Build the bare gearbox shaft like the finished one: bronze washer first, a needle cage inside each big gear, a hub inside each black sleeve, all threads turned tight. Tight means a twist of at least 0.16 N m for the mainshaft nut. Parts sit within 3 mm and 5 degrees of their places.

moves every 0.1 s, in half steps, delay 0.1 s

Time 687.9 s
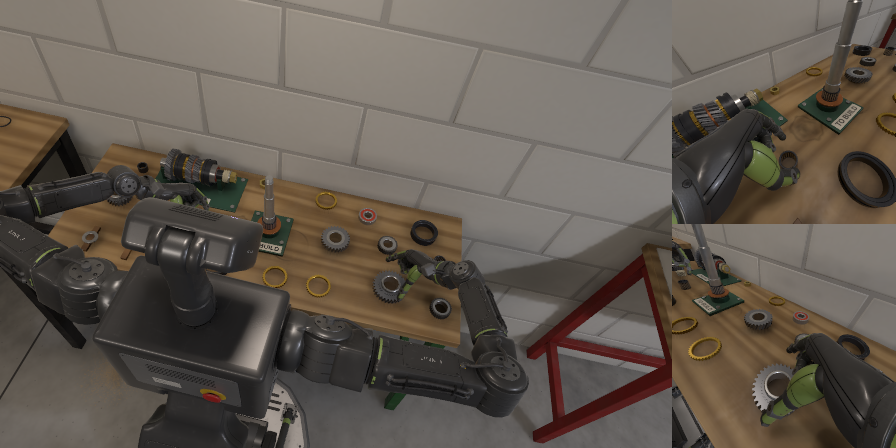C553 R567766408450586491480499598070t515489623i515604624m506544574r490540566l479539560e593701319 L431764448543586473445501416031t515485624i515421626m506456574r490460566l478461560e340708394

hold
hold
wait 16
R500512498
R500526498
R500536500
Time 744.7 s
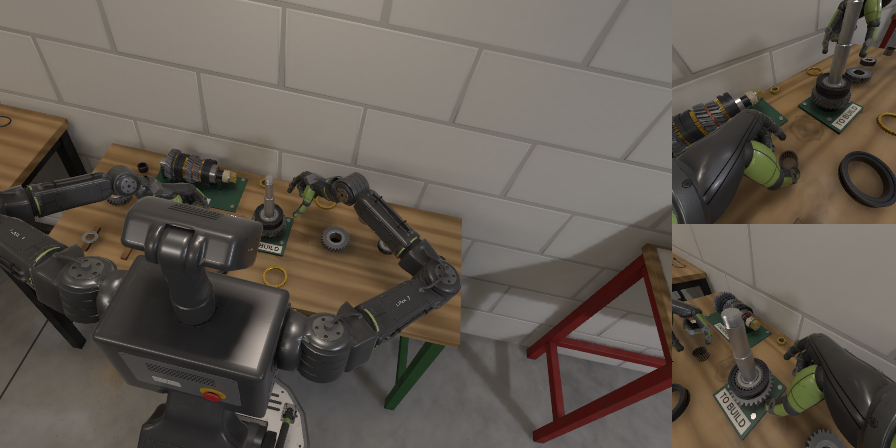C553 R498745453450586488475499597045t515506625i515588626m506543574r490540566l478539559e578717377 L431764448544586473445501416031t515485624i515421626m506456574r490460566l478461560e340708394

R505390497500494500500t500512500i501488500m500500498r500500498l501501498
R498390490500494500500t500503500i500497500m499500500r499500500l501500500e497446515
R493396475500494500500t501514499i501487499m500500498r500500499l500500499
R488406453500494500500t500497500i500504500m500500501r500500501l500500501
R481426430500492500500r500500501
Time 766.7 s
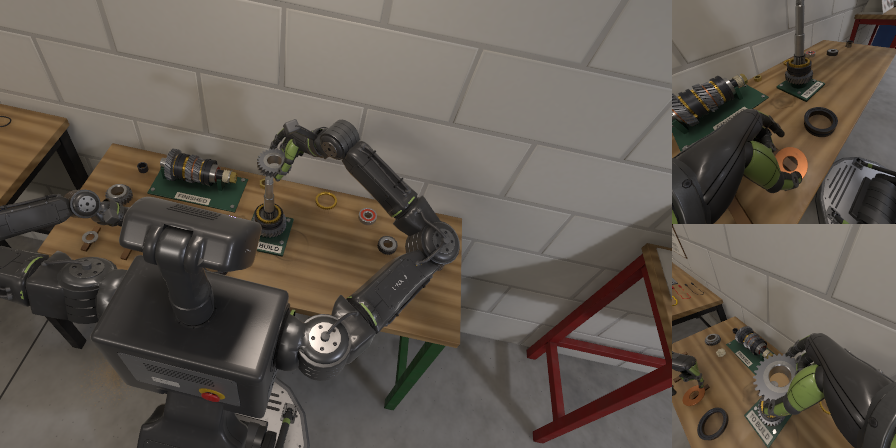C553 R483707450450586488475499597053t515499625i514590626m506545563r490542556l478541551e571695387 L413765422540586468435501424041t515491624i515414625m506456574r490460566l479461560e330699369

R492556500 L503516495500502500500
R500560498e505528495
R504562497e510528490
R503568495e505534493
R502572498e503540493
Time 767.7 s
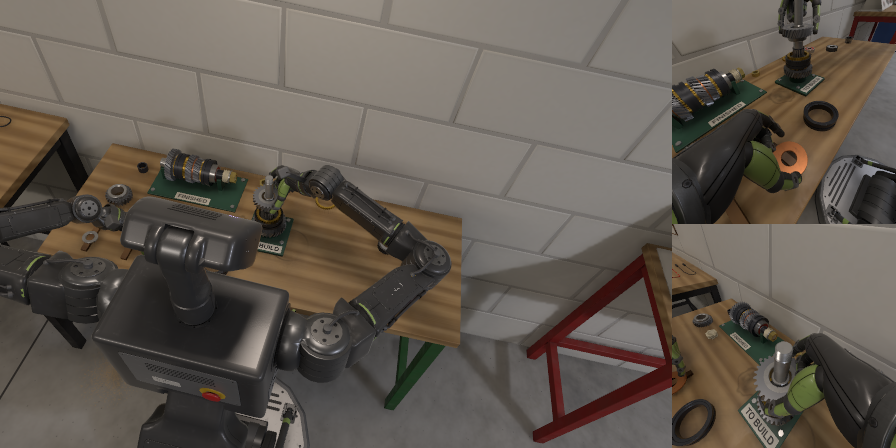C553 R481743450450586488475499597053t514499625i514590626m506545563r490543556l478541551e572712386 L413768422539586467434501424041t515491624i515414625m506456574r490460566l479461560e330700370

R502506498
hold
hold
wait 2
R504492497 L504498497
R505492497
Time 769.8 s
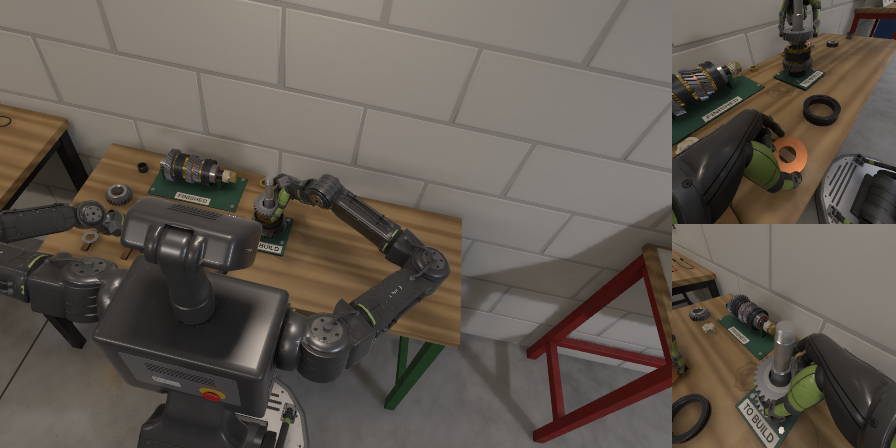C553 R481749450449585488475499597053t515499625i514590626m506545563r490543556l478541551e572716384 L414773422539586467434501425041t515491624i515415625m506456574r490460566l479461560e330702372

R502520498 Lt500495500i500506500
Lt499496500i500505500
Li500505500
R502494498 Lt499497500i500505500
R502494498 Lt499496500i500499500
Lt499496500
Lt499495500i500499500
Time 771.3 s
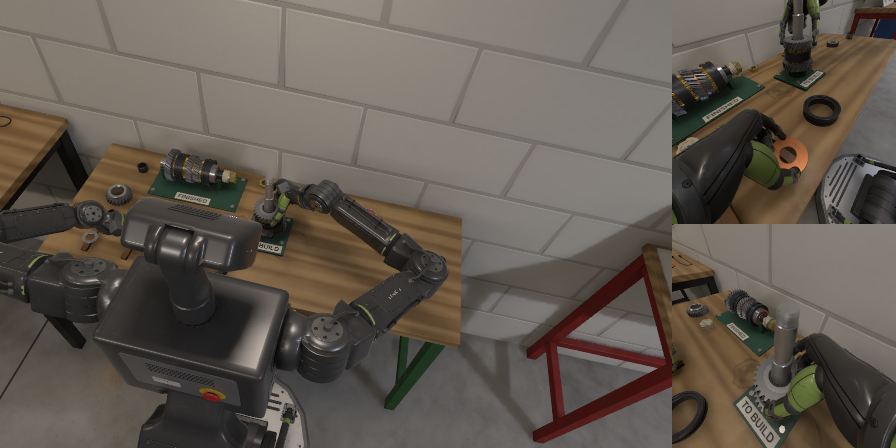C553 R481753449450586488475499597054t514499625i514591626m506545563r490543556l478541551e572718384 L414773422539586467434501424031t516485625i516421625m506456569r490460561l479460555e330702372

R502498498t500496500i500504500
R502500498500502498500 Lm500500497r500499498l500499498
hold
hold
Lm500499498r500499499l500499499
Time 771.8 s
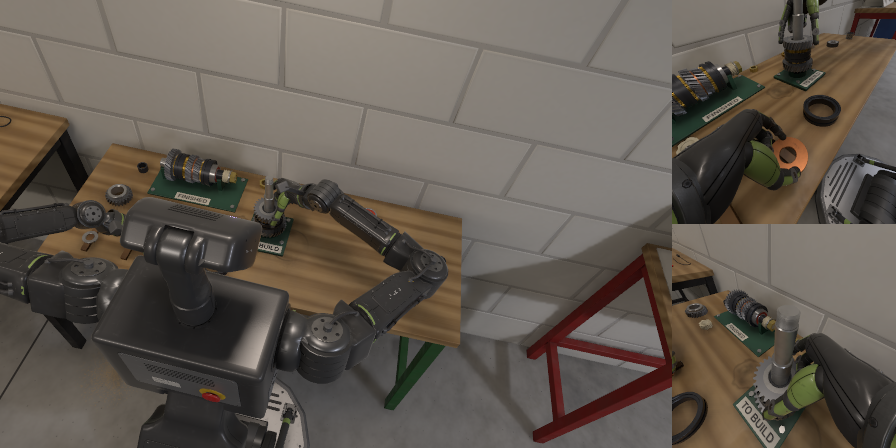C553 R481753450450586489476499597060t514494625i514595625m506545563r490543556l478541551e572718384 L414773422539586467434501424031t516485625i516421625m506456564r490459558l478460552e330702372

hold
hold
Lr499499499
R502500498
hold
R502500498
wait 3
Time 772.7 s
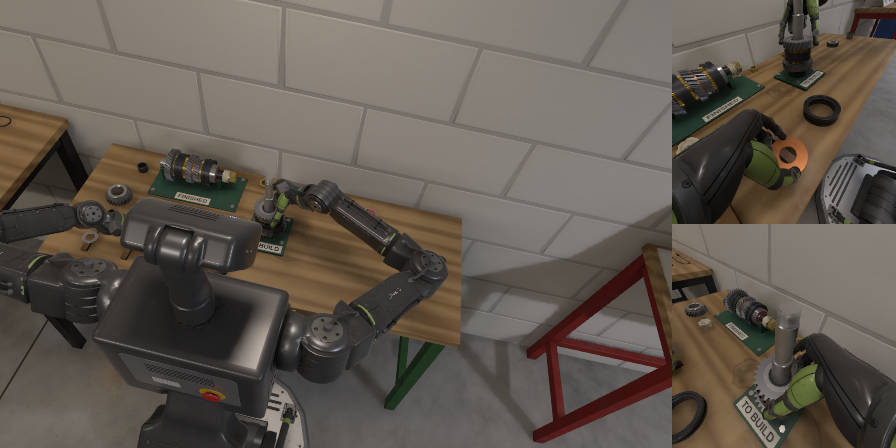C553 R481753449450586489476499597060t514495625i514595625m506545563r490543556l478541551e572718384 L414773422539586467434501424031t516485625i516421625m506455563r489458556l478458551e330702372

R515490501i500501500m500500501 L502482498
R531478504i500504500m500499505r500499502l500499504 L504462499
R557464508t501500500i501504500m500500506r500498506l500499503e524476479 L511434502
R576458511t501503499i501495500m500499510r500497510l501498507e531470471 L522414506
R591460507t501509499i501488500e535474462 L538408515500498500500
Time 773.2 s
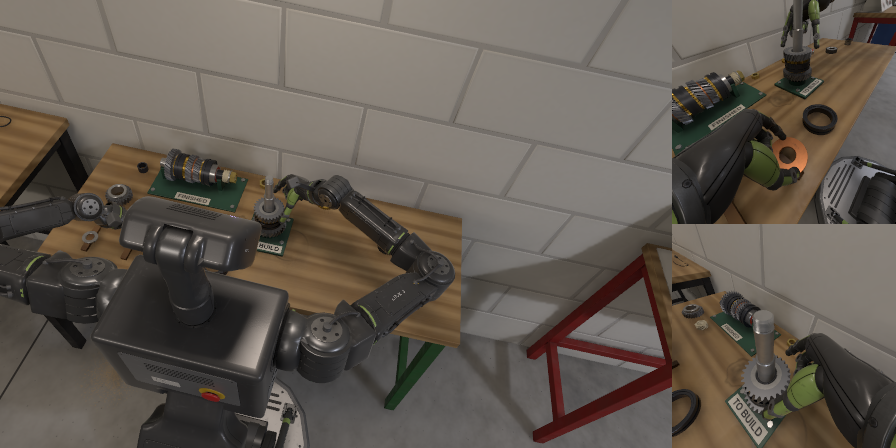C553 R487750451450586488476499597062t514495625i514599625m506544567r490542559l478540554e575716381 L414766422539586467434501424031t515485624i516421625m506455563r489458556l478458551e330700370

R600470499t500509499 L554412521500496500500
R605486492t500511500i500490500m500500501 L565418525
R605498482t500508500i500495500 L569420528500498500500
R605508476t500505500i500496500m500500499r500500499 L571422528500496500500e527502578
R605510474500502500500t500503500i500497500r500501500 L569422528e533494579
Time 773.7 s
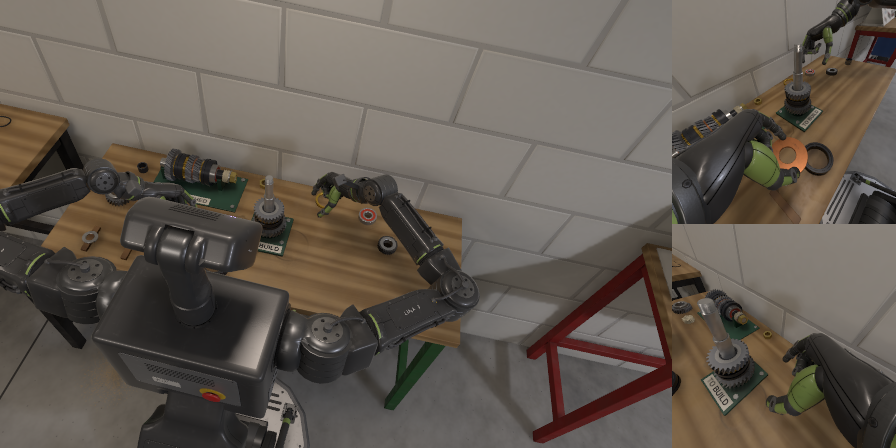C553 R516744450450586489476499597038t515510624i515583626m506543575r490540566l479539559e584712368 L430742429540586468436501423031t515485624i516421625m506455563r489458556l478458551e333702381

R605512474t500504500i500496500 L569422528500496500500e540488582
R603512474 L569422526e547484580
R603512474t500501500 L569422526500498500500e551480577
R603512474500502500500t500505499i500494499m500500499r500500498l500500499 L569422528502496500500e561472575
R603512474t500501500i500498500m500500501r500499500l500500501 L571426528e561470569
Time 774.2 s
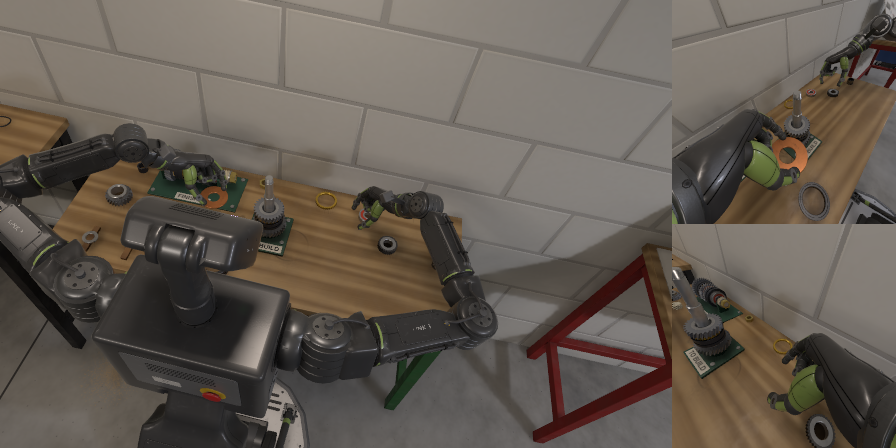C553 R544748443449586489477499597032t515513624i515579626m506543574r490541566l479539559e591711353 L449721437541586469438501421031t515485624i516421625m506455563r489458556l478458551e344698402

R603512474i500501500m500500501l500500501 L574428530500496498500e569464565
R603510474r500500501 L578438533
R601510475500502498500 L583454534500496500500
R603510474 L580478532
R601510475 L569502528502498500500
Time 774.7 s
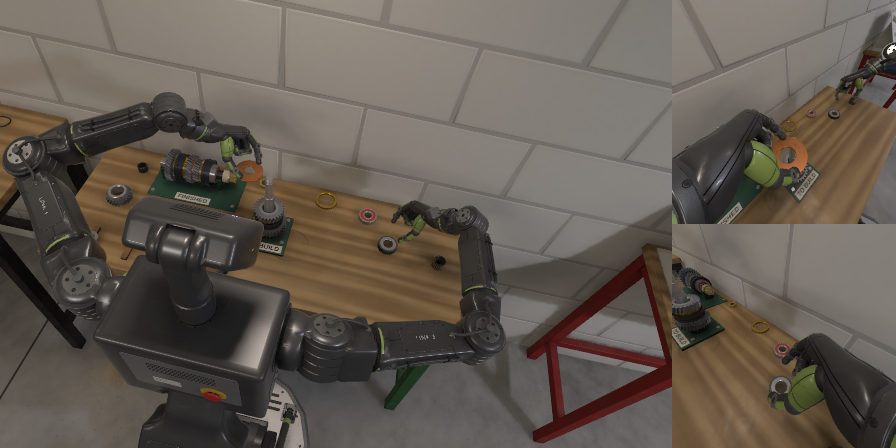C553 R569751438449586490478499598031t515514624i515578625m506543574r490540566l478539560e593711345 L468707445542586470440500420031t515485624i516421625m506455563r489458556l478458551e364690419

R601510475 L547528519
R597512476 L524548509
R591516475500502500500 L509562502e498524502
R581524477e491504535 L500570500
R560536483 L496572499
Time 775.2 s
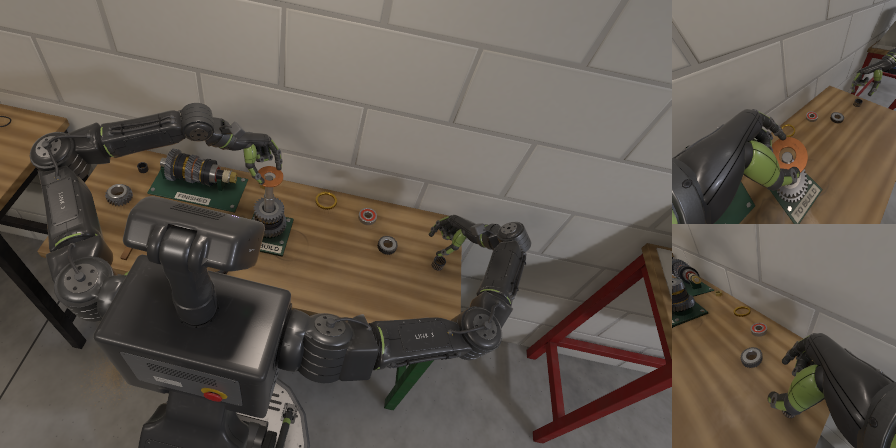C553 R596755431449585490479499598031t515514624i515578625m506543574r490540566l478539560e592713347 L480715450542586470441501419031t515485624i516421625m506455563r489458556l478458551e373692425

R535544491 L497568496
R515544495500500498500 L498554498
R505532497 L498536498
R500516498
R498502498 L495502497
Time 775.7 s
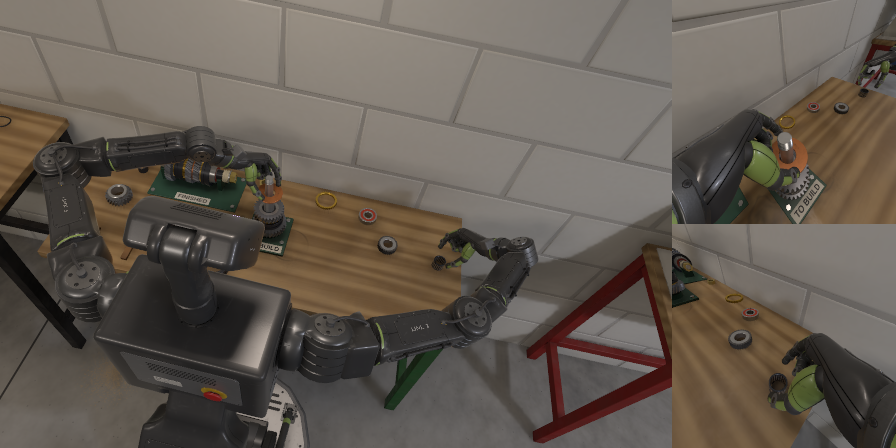C553 R606765429449585491479499598031t515514624i515578625m506543574r490540566l478539560e589716355 L480732451542586471441501419031t515485624i516421625m506455563r489458556l478458551e372699425

hold
L498498498
hold
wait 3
R496496499 L496496499
R494494499 L494496499
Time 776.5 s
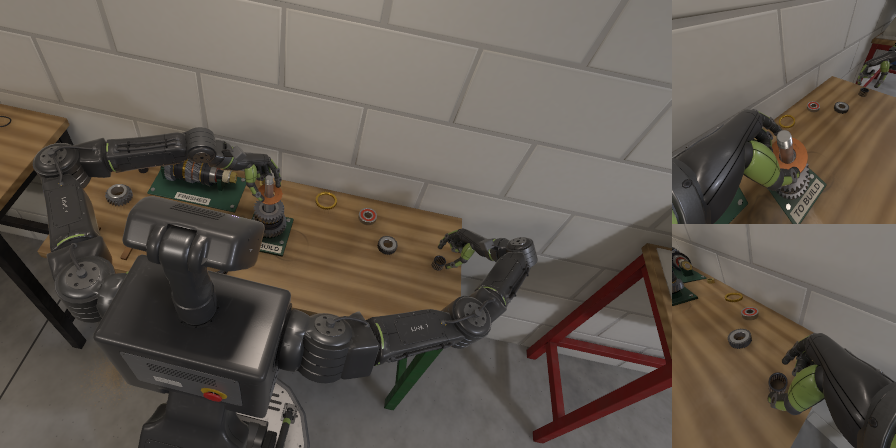C553 R606766429449586491480499598031t515514624i515578625m506543574r490540566l478539560e589716355 L480732450542586471441501419031t515485624i516421625m506455563r489458556l478458551e372700425

hold
hold
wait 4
L498502498
L500504498498500498500
L500506498
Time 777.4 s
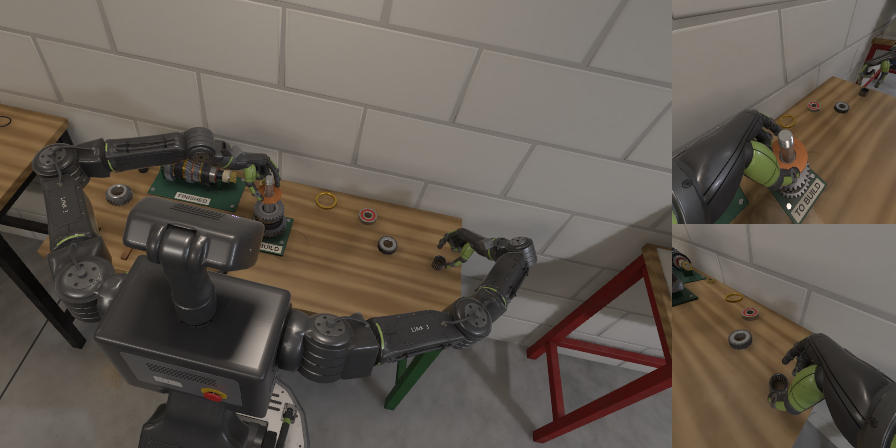C553 R605766429449586491480499598031t515514624i515578625m506543574r490540566l478539560e589716355 L479732451542586471441501419031t515485624i516421625m506455563r489458556l478458551e371700425

L500506498
L498506498
L498506498
hold
hold
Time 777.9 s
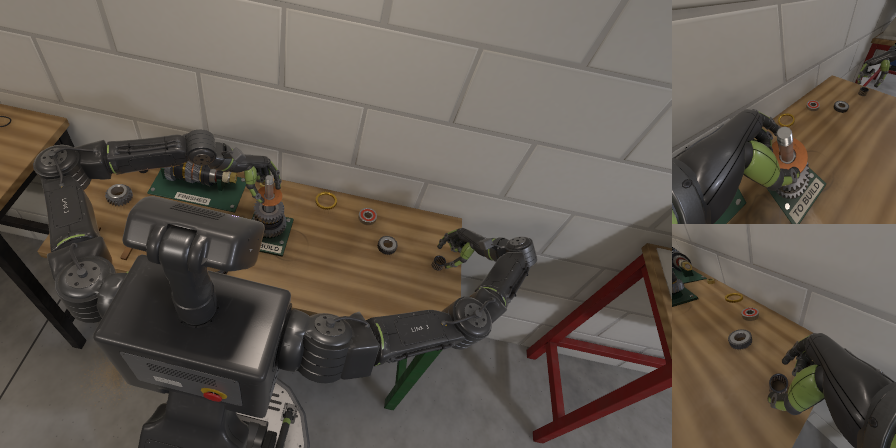C553 R605766429449586491480499598031t515514624i515578625m506543574r490540566l478539560e589716355 L480734451542585470441501419031t515485624i516422625m506455563r489458556l478458551e371701425

hold
hold
hold
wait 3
R496508499 L498510498
R496522499 L497526496
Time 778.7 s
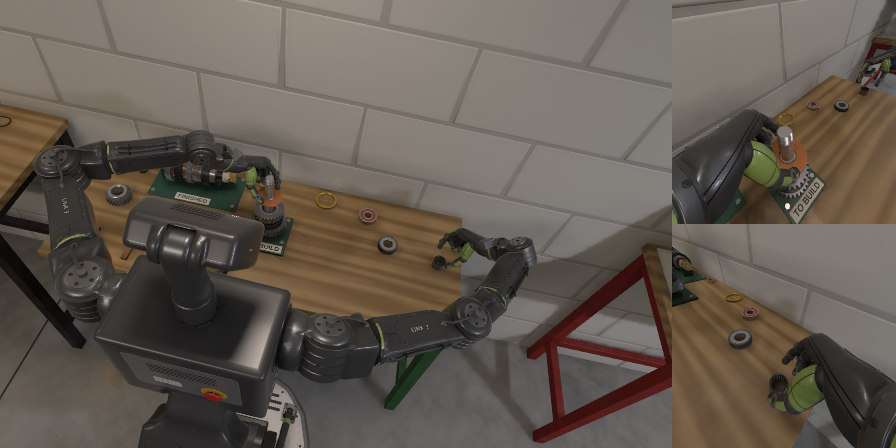C553 R605766429449586491480499598031t515514624i515578625m506543574r490540566l478539560e589716355 L480735451542585470441501419031t515485624i516422625m506455563r489458556l478458551e371701425

R496532501 L497540496
R496532501 L498544498
R496528499 L498538498
R497520496 L498524498e500504500
R498508498 L497510496
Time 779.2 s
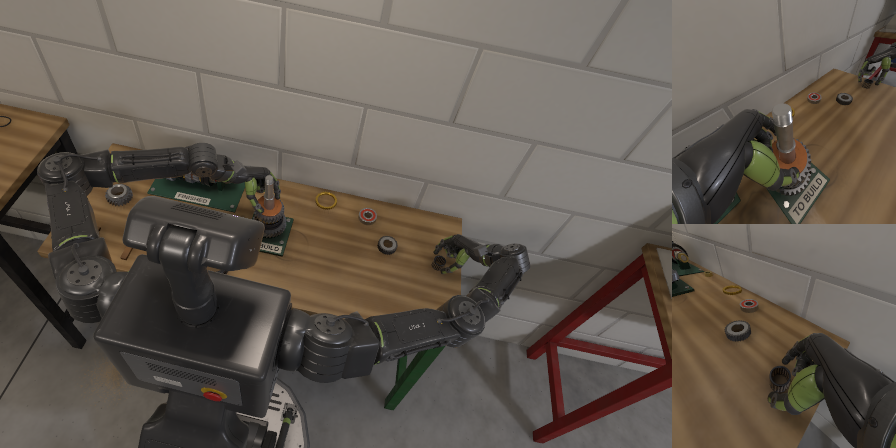C553 R605774429449586490480499598031t515514624i515578625m506543574r490540566l478539560e588719357 L480745451542585470441500419031t514485624i516421625m506455563r489458556l478458551e371706424

R498500498 L498502498
hold
Rt500506500i500495500
hold
Rt500505500i500495500
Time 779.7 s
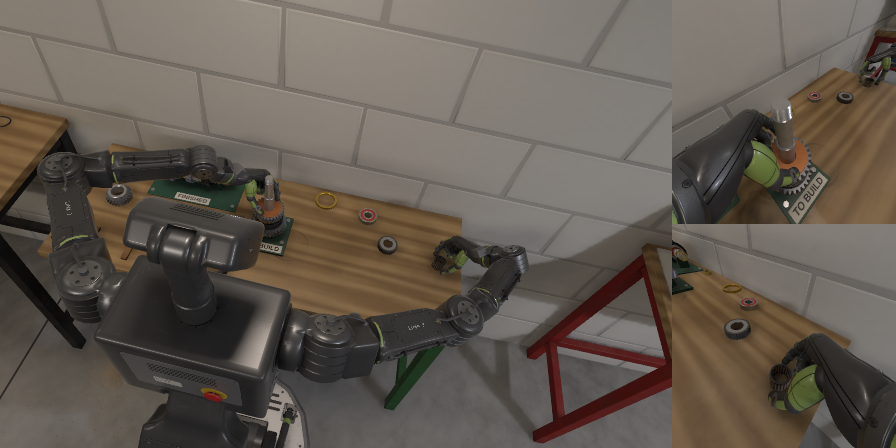C553 R605775430449586491480499598027t515517624i515576625m506543574r490540566l479539560e587720358 L480746451542585470441500419031t514485624i516421625m506455563r489458556l478458551e371706424

Rt500504500i500495500
Rt500504500i500495500
Rt500504500i500495500
Rt500504500i500498500
Rt500503499i500496499m500500499r500500499l500500499
Rt500507498i500493498m500500497r500500497l501500497
hold
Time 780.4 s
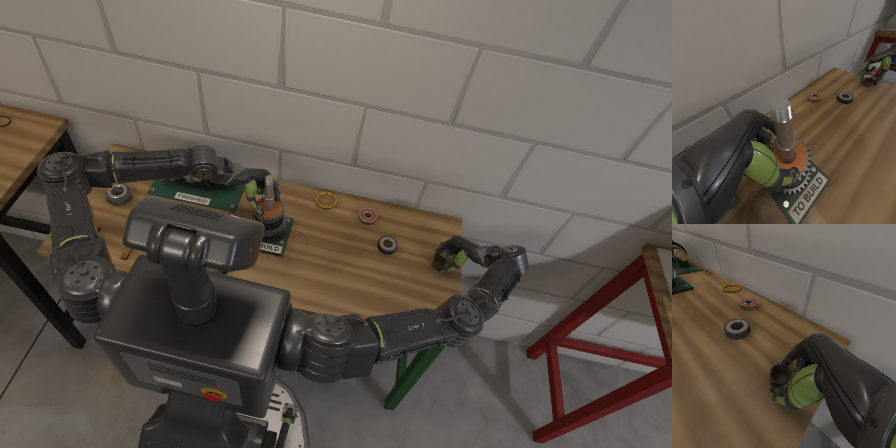C553 R605775429449586491480499598019t515523625i515570626m506543574r490540566l478539560e587720358 L480746451542585470441500419031t514485624i516421625m506455563r489458556l478458551e371706424

Rt501508499i501493499m500500497r500500497l501500497
Rm500500497r500500497
Rm500500497r500500497l500500498
Rt500507499m500500497r500500497l500500498
hold
Ri501492498m500500497r500501498l500501498
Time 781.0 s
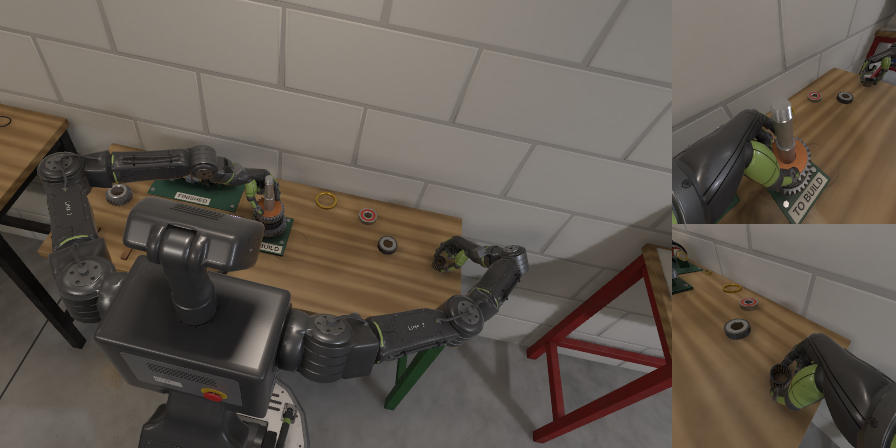C553 R605775430449586491480499598018t515523624i515569626m506544568r490540560l479539554e587720358 L480746451542585470441500419031t514485624i516421625m506455563r489458556l478458551e371706424

Lt501489498i500512498m500501503r500500502l501501501
Lt501500500i499500500m500501506r500501504l501501504
Rm500501499r499501499l500501499 Lt501508500i500492500m500501510r500501506l501502507
Lt500510500i500491500m500501508
Lt500508500m500500505l500500503
Lr500500502l500500502
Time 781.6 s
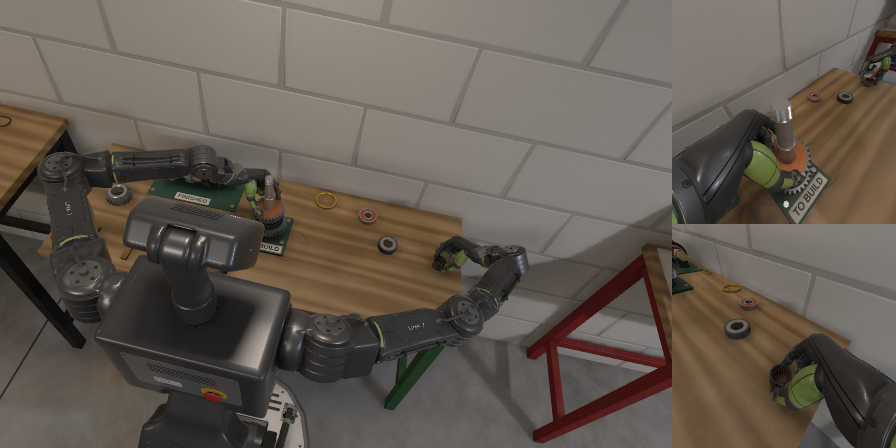C553 R605775429449586491480499598018t515523624i515569625m506544565r490541558l478541552e587720358 L480746451542585470441500419040t515491625i515415625m506457572r490459562l479461558e371706424

hold
Lr500500502
hold
Lr500501501
hold
Lr500501501
R498494498 L496496499
R498480498 L487490507
R496462499 L473480516
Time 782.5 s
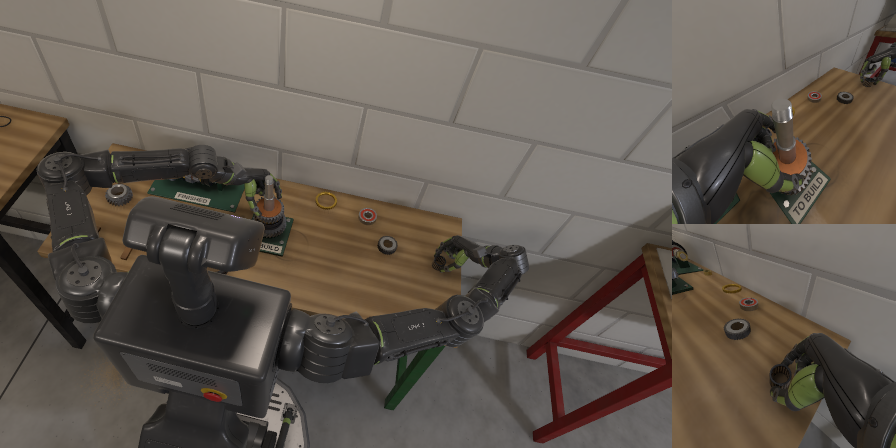C553 R605775430449586491480499598018t515523624i515569625m506544565r490541558l478541552e587720358 L479746451542585470441500419045t515494624i515413625m506456574r490460566l478461560e371706424

R484436501 L453466530
R470420502e520464459 L435454540t500506500i500494500
R446420505 L419448542t500509500i500490500
R424428510 L411448535t500508500
R411438513500498500500 L405454526500498500500
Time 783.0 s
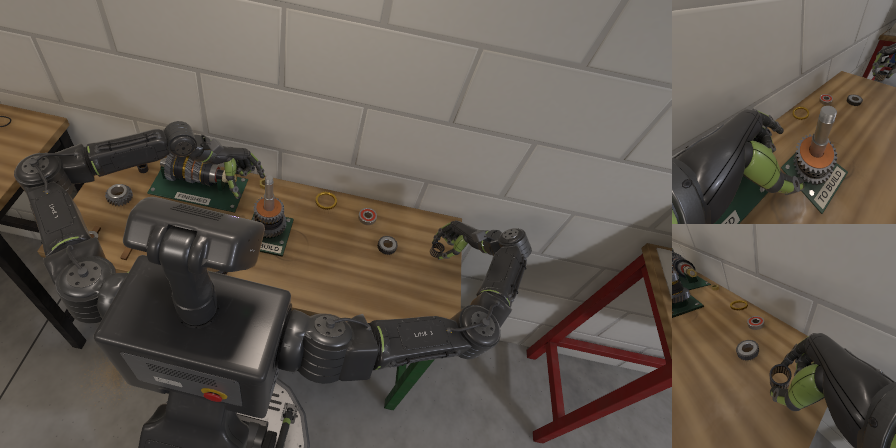C553 R597758431450586490480499598018t515523624i515569625m506544565r490541558l478541552e592713349 L464736460542585470441501419056t515501625i515404625m506456574r490460566l478461560e363703420

R405446514 L400458521
R403448514 L397460515e453488459
R405448514 L399460513e455486460
R405448514 L398462511500498500500
R404450512500498502500t502508499i501494499r500501499 L397470514
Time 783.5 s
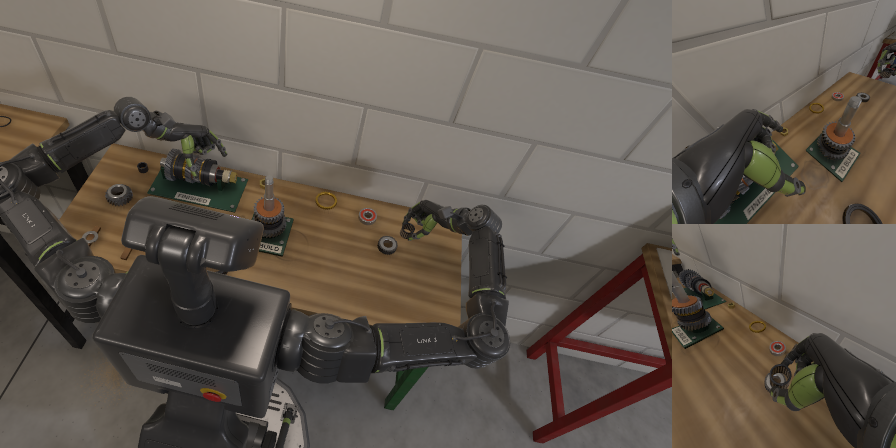C553 R572744435450586490479499598018t515523624i515569625m506544565r490541558l478541552e593709342 L437725465543585471442501418059t515504625i515403625m506456574r490460566l478461560e350700409

R405448514 L392484512
R405448514 L392498512
R405448514 L394514512
R407450513e494484538 L398530511500498502500
R407450513500498502500 L404544512
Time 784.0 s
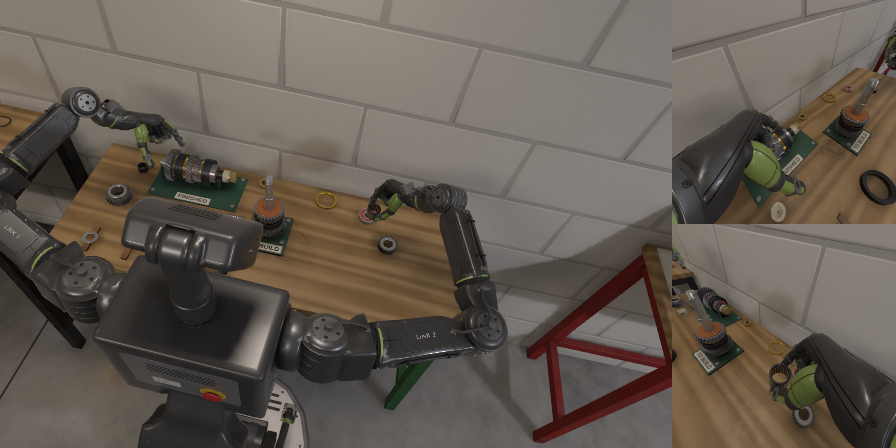C553 R547731439450586490478499598018t516523625i516569625m506544565r490542557l478541552e593707347 L409724468543585471443501418059t515504625i515403625m506456574r490460566l478461560e342701398

R406448511 L408556511
R406450511 L412562508500500500500e488504482
R407450513500498500500 L414564508500498500500
R409450513 L414562510
R406450511 L416564509
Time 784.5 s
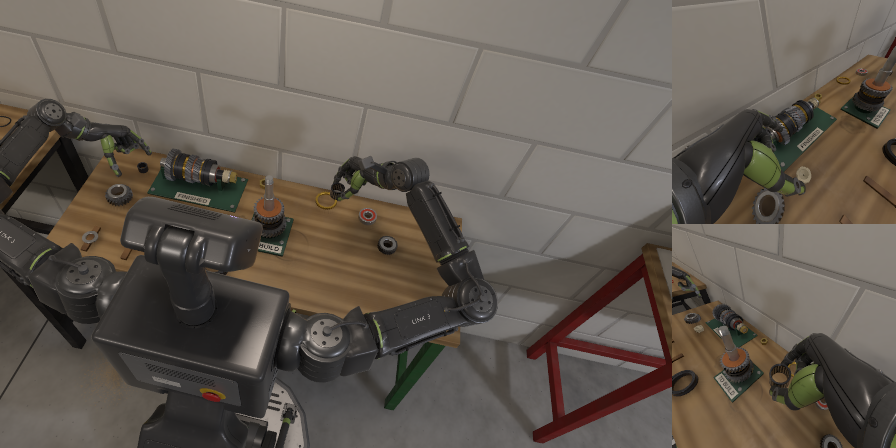C553 R522718443450586489477499597018t516523625i516569625m506544565r490542557l478541552e589703360 L385740471544586472444501417059t515504625i515403625m506456574r490460566l478461560e338703392

R406452511 L426564507
R406454511 L440564504
R404462512500498502500e455468567 L458562503
R405472514t500507498i500493498 L476558501500498500500
R411488513 L492546500
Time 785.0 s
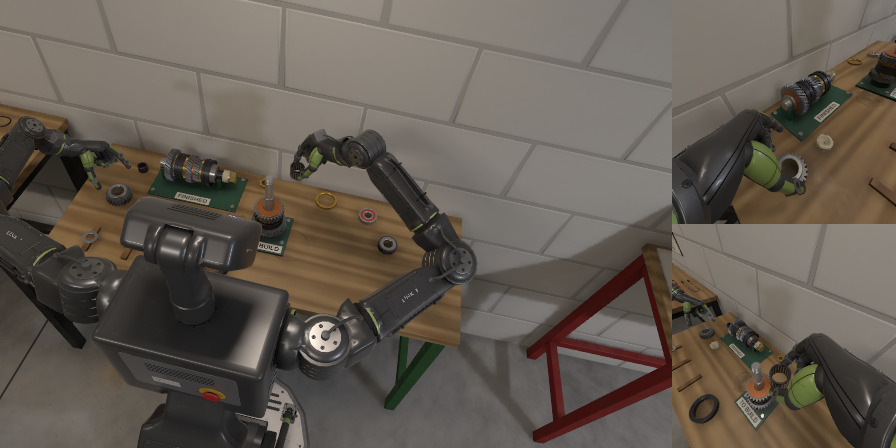C553 R496707447450586488476499597018t516523625i516569625m506544565r490542557l478541552e579697378 L368758473544586472445501417059t515504625i515403625m506456574r490460566l478461560e340708395

R424504510 L498530498
R448528505 L502514498
R472546502
R492562500
R500572498
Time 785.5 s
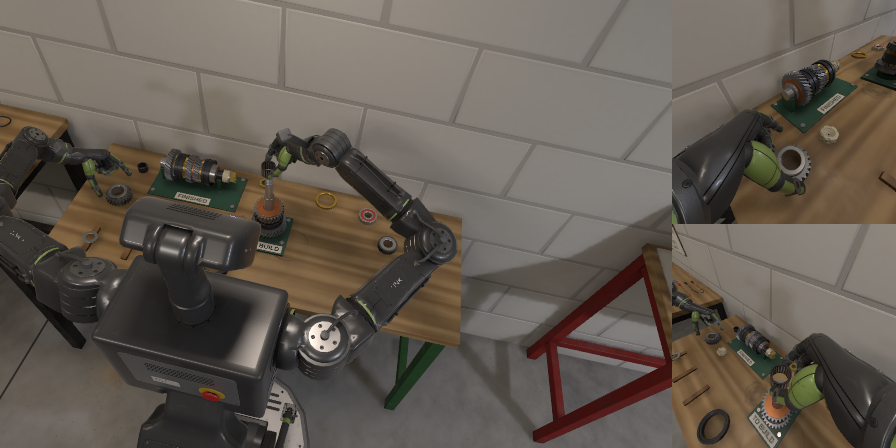C553 R481714449450586489476499597018t516523624i515569625m506544565r490542557l478541552e571697388 L367764473544586472445501416059t515504625i515403625m506456574r490460566l478461560e341711396

R502574498e507534492
R502570498e505530493
R502552498e503520495
R502536498e502514498
R504514497e498510500
